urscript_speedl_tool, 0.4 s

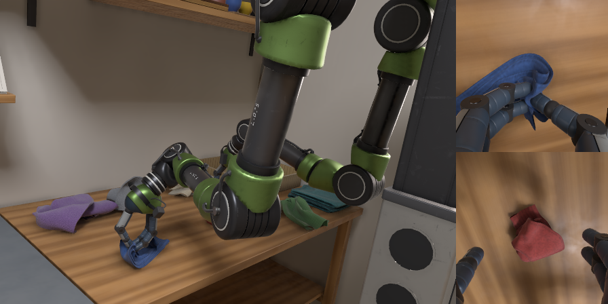R 56 433 1243, 0 100 0, 64 0 -77, 116, tips 0 -67 145, 12 67 147, -12 67 147. L -173 487 931, -14 98 -10, -81 -18 -55, 0, tips 0 7 142, 12 -8 144, -12 -9 144. Base. Camera 533, 3 23 97, 99 -13 0

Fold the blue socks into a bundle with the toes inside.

speedl(in_tool([0.000, 0.000, 0.000, 0.00, 0.00, 0.00]), a=5) # right
rq_move(20) # right
set_thumb([0.000, 0.000, 0.000]) # right
set_index([0.000, 0.000, 0.000]) # right
set_middle([0.000, 0.000, 0.000]) # right
speedl(in_tool([0.003, -0.061, 0.009, -0.25, -0.02, 0.04]), a=5) # left
rq_move(255) # left
set_thumb([0.000, 0.000, 0.000]) # left
set_index([0.000, 0.000, 0.000]) # left
set_middle([0.000, 0.000, 0.000]) # left
set_base([0.000, 0.000, 0.000])
